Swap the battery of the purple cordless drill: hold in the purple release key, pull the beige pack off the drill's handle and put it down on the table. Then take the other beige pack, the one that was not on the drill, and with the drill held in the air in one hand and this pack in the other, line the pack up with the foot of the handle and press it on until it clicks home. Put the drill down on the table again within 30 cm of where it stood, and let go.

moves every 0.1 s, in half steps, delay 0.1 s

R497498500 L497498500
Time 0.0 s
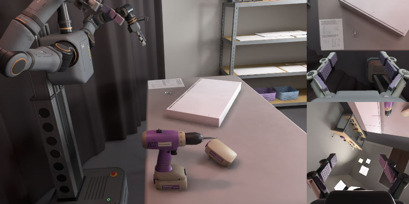C523 R471507437564550441542541581106e389533431 L485561644542591505503504400106e393527684

R498498499501500498500
R503498500504502495500
R512498497510504490500
R525500493517508483500
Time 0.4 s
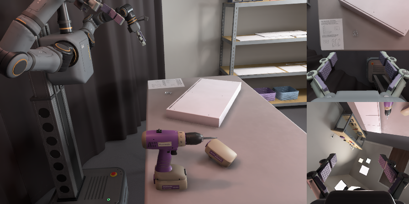C523 R472507437564550442543539581106e390533431 L485561644542591505503504400106e393526683

R537500490526512474500
R549504487534516468500
R561508480542522459500
R574512480551526453500
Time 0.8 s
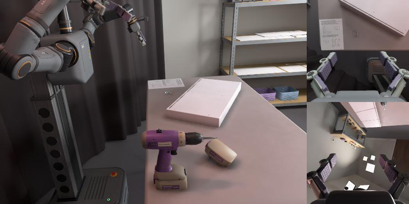C523 R478508435567549444553520582106e393535430 L485561644542591505503504400106e393526683

R584520477559530449500e578556495
R593528474567534445500e582560500
R600540474574538443500e587568507
R609552473582544441500e589576513
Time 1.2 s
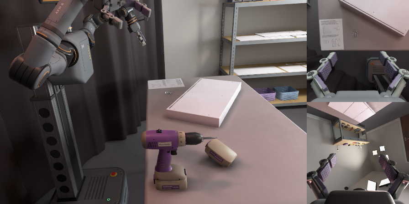C523 R493511431572548449566476571106e405543429 L485561644542591505503504400106e393526683

R615568475588548441500e591582522
R618584477592554441500
R619602483596558444500
R617620489597560445500
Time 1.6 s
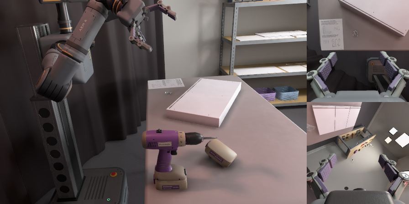C523 R512523426574548453564428527106e420556432 L485561644542591505503504400106e393526683

R614638497598564448500
R607654506595566451500
R599666518595568455500
R591676532590570459500
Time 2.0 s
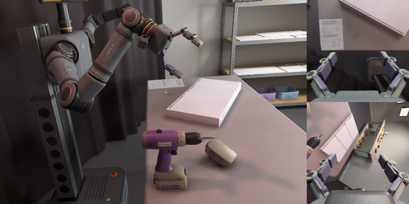C523 R531545426572553455538416462106e433572441 L485561644542591505503504400106e393526683

R579682545586570464500
R567684557578568468500
R555680567573566472500
R543676576566564474500
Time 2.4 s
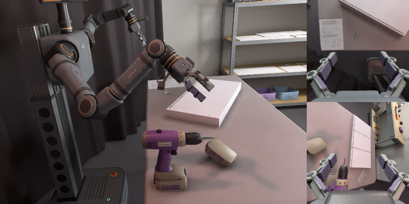C523 R544575433566560455498442419106e441588456 L485561644542591505503504400106e393526683

R531668582559560476500
R521654587553556479500
R513640587546550481500
R506622584541544485500
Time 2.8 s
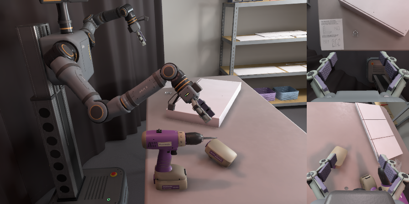C523 R550603446559567455463474411106e444599472 L485561644542591505503504400106e393526683

R503606577534538488500
R498588568527532490500
R498570558521526491500
R494552545518520493500
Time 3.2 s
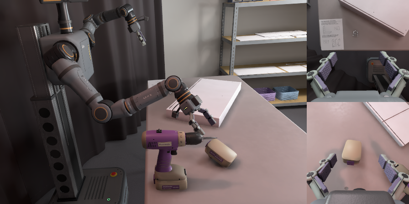C523 R551620458554572456443493418106e443606485 L485561644542591505503504400106e393526683

R495534531512514497500
R497518518
R498506506
R499500502501500498500
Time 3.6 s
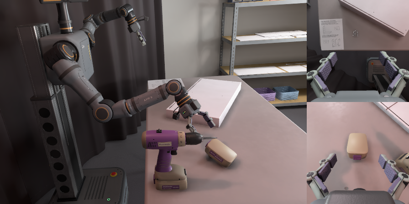C523 R550626463552573456436500423106e443608490 L485561644542591505503504400106e393526683

hold
hold
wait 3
R497496498
hold
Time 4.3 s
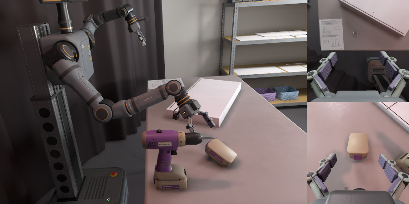C523 R550626464553573457436500423106e442608490 L485561644542591505503504400106e393526683

hold
hold
R507512490500500500494
R519528481500498500500
R530546472
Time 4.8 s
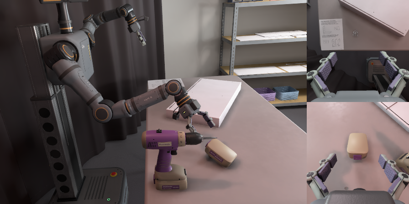C523 R551626463553573457436500423106e442608490 L485561644542591505503504400106e393526683

R535556469
R536556467500498500500
R534552470
R530544472
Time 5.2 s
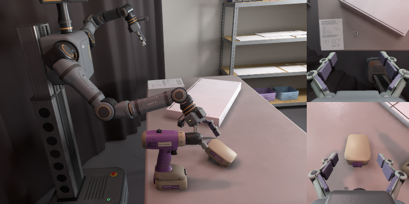C523 R556635459553574457437500422100e446605489 L485561644542591505503504400106e393526683

R527538477
R521530481
R516522485
R510514490
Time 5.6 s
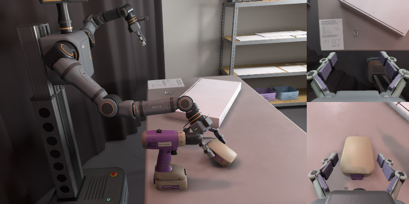C523 R561642455553574457437500422100e450601488 L485561644542591505503504400106e393526683

hold
hold
hold
hold
R497498500498500499460
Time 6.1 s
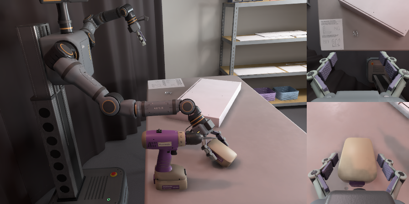C523 R563644453553573457437500422100e452599488 L485561644542591505503504400106e393526683

R498498499498500499460
R497498500500500500460
R498498499500500500460
R497498500500500500460
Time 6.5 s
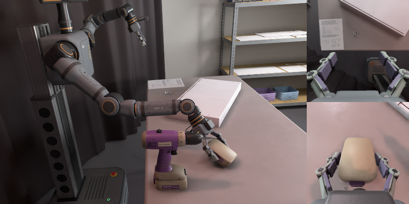C523 R563644453553573457437500422081e452599488 L485561644542591505503504400106e393526683

R498498499500500500460
R498498499500500500490
R498498499501500498490
R498498499501500498490
hold
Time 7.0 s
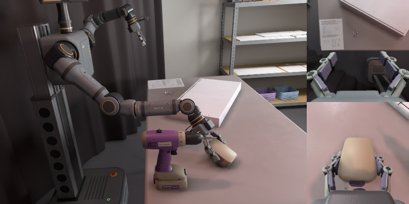C523 R563644453553573457437499422072e452599488 L485561644542591505503504400106e393526683

R498498499500500500500
hold
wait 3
R498466499
R502434504500496503500
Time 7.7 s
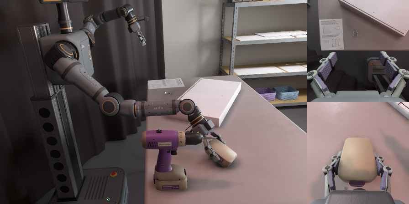C523 R563644453553573457437500422072e452599488 L485561644542591505503504400106e393526683

R509404531501482508500
R512394565504464515500
R516408596503446520500
R518428615503434522500
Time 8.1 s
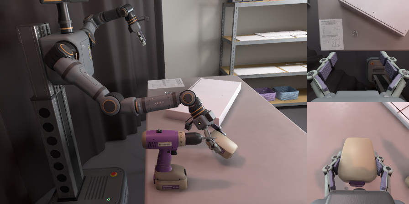C523 R564633457553576462444498417072e453598488 L485561644542591505503504400106e393526683

R517448622503428520500 L496500502
R516456623504424518500
R512458625505424514500
R507460626505422511500
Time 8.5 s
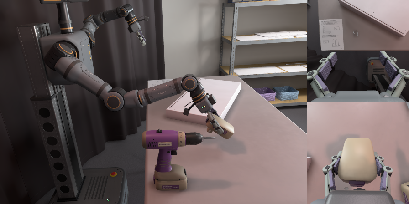C523 R567624476554583484479495402072e457594491 L485561644542591505503504400106e393526683

R500462629504422505500
R493466631505422504500
R488470632505422504500
R482472633506422502500
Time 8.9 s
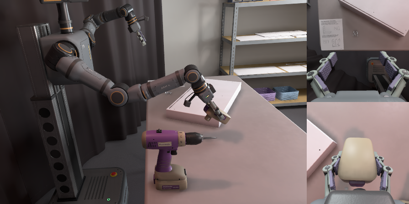C523 R568619497550586509522497403072e460591496 L485561644542591505503504400106e393526683

R475476633506422499500
R466478634508422499500
R458482635510422497500
R451484635512422497500
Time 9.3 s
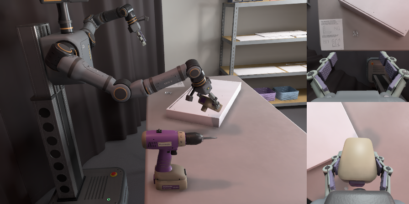C523 R565617518541586531561500421072e462588501 L485561644542591505503504400106e393527683

R442488636514424495500
R438490633515424493500
R433492629516426492500
R433498622519428491500
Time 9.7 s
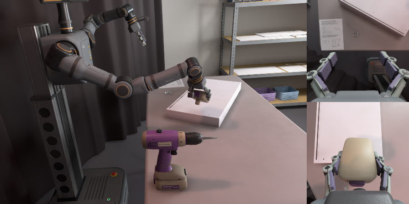C523 R557615540524583551589502454072e463587508 L485561644542591505503504400106e393526683

R437504607519434491500
R444514590519444491500
R456528567515458493500
R468542544510472493500
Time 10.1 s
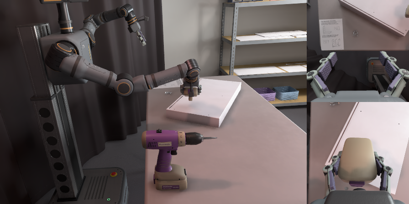C523 R547617559506576564599501490072e463586514 L485561645542591505503504400106e393526683

R479548525506484495500
R487546508
R493538500
R495530496
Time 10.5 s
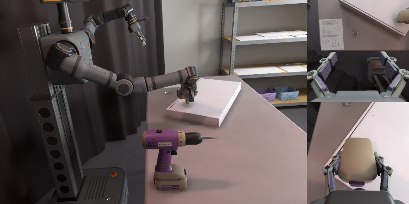C523 R543625565500573568600498503072e462587515 L485561644542591505503504400106e393526683

R495518496500500500500
hold
hold
hold
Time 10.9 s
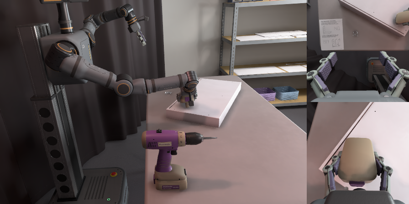C523 R543630565499573568600498503072e462587515 L485561644542591505503504400106e393526683

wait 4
R495494496
hold
hold
R497494498
hold
hold
R496496499500500500534
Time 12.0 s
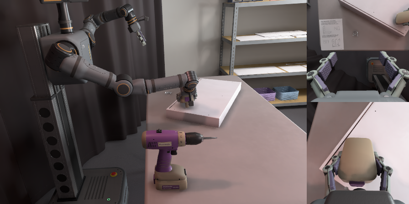C523 R543629565499573568600498503072e462587515 L485561644542591505503504400106e393526683

hold
hold
hold
hold
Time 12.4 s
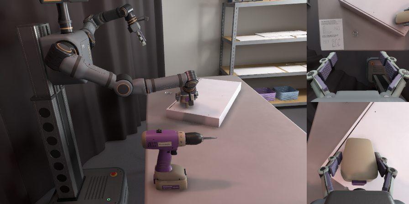C523 R542629565499573568600498503089e462587515 L485561644542591505503504400106e393526683

hold
hold
hold
R497498498
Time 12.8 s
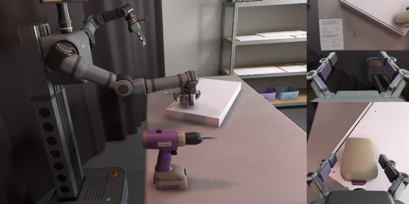C523 R542629565499573568600498503106e462587515 L485561644542591505503504400106e393526683

hold
R498486486
R500464466
R500442438496506505500
R495430412486518512500
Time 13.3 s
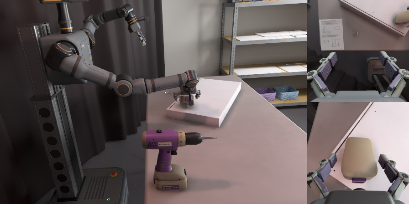C523 R542628563499573568600498503106e462587514 L485561645542591505503504400106e393526683

R489440403473532523500
R484462409466546530500
R482484423461556533500
R485500432459564532500
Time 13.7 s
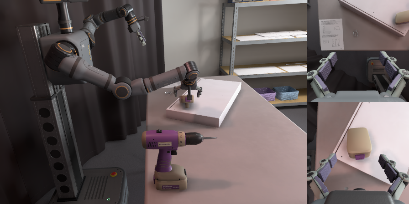C523 R542618549501580559599507488106e461589510 L485561644542591505503504400106e393527683

R488506435460568528500
R492508432462572522500
R494508426464574516500
R496508420466576512500
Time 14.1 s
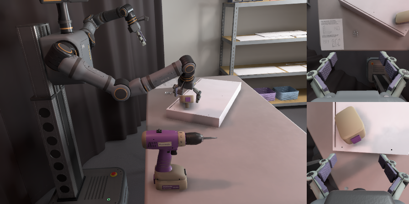C523 R540619538506592539585516450106e459592511 L485561645542591505503504400106e393526683

R501506414468578506500
R502504410469580502500
R502502405468578496500
R502500400469578492500
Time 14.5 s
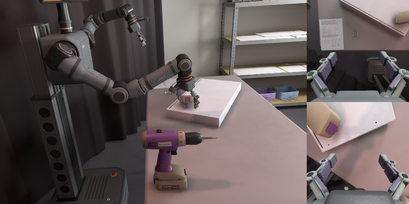C523 R540620525513598517555507417106e457595511 L485561644542591505503504400106e393526683

R500498396469578488500
R495498392471578486500
R489496390470578483500
R483496391470578483500
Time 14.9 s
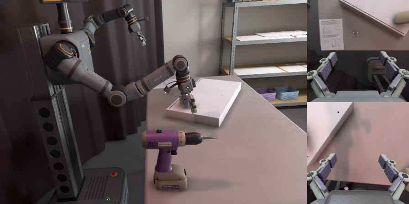C523 R540620509521598493514490401106e454598509 L485561644542591505503504400106e393526683

R476496391469578482500
R469496390467576481500
R460496392465576480500
R456494394465574480500
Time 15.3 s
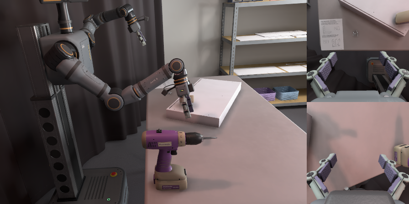C523 R537620491521592468469475408106e451602507 L485561644542591505503504400106e393526683

R451492397464574478500
R446488401462572477500
R439488404458570477500
R436484408456568475500
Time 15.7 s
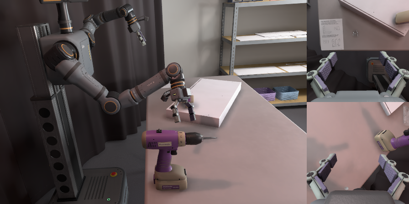C523 R530619474513581443432466435106e448605505 L485561644542591505503504400106e393526683

R433480412456566473500
R434476414452564470500
R434476417452558470500
R438480422454550471500
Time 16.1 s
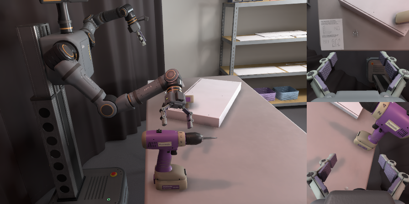C523 R519616460499564423409467474106e444608502 L485561644542591505503504400106e393526683

R447490424463536476500
R460504426475524484500
R473510438484512491500
R487510461
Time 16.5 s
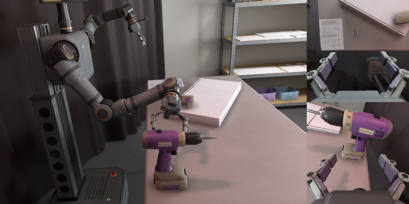C523 R511614447487547413402479503106e440610497 L485561644542591505503504400106e393526683

R493506482498502499500
hold
hold
hold
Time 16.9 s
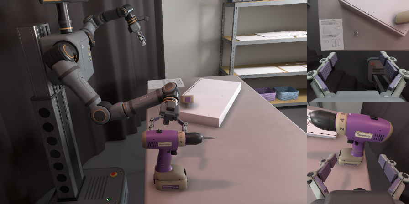C523 R509615442485545412402480506106e439611493 L485561644542591505503504400106e393526683

R498498499
hold
hold
R500500500
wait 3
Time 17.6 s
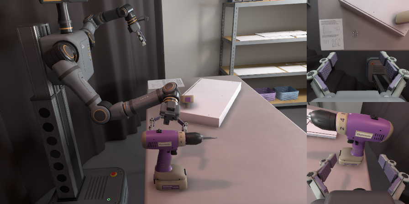C523 R509616442485545412402480506106e439611493 L485561644542591505503504400106e393526683

R493508482500498500474
R489518465500496500500
R484528444500494500500
R484532434
R485534432500496500500
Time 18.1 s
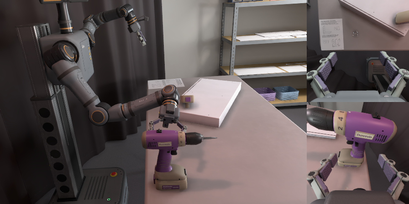C523 R508618438487545411402480505100e437611490 L485561644542591505503504400106e393526683

R487530436
R490526446
R491520454
R491518461
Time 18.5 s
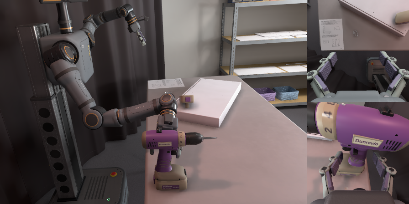C523 R506623427488544411402480503080e433611482 L485561644542591505503504400106e393526683

R494514468
R495508479
hold
R498500496
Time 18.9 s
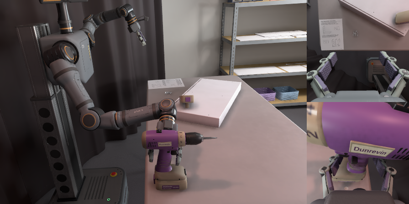C523 R506626422488544411402480503080e432611478 L485561644542591505503504400106e393526683

hold
hold
hold
R497498500500500500460
R497498500500500500460
R497498500500500500460
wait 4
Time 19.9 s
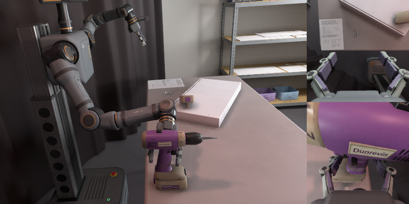C523 R505626421488544411402480503080e431611478 L485561644542591505503504400106e393526683

hold
R498498499501500498460
R498498499501500498460
R498498499500500500460
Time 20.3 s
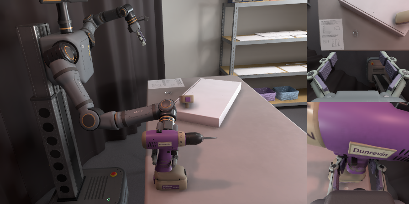C523 R505626421488545411402480503046e431611478 L485561644542591505503504400106e393526683

R498498499498500499490
R498498499498500499490
R498498499498500499490
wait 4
L497500498497498500500
L497506490485490504500
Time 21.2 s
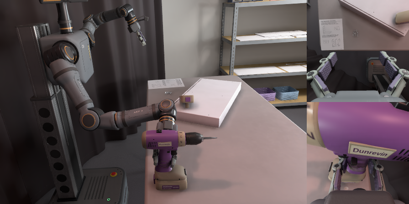C523 R505626421488544411402480503045e431611478 L485561644542591505503504400106e393526683

L501516476463478510500
L502528457433460520500
L503536438405442535500e550600519
L504536424387430553500e553626519
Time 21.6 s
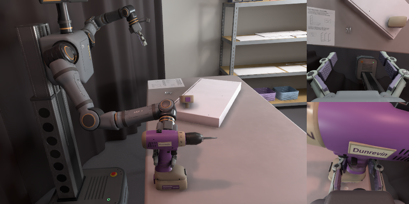C523 R505626421488544411402480503045e431611478 L485564640536592489518481403106e395529684

L503528415376424571500e557632507
L503514415376428585500e552636496
L503504425383436593500e548634485
L504494441398450592500
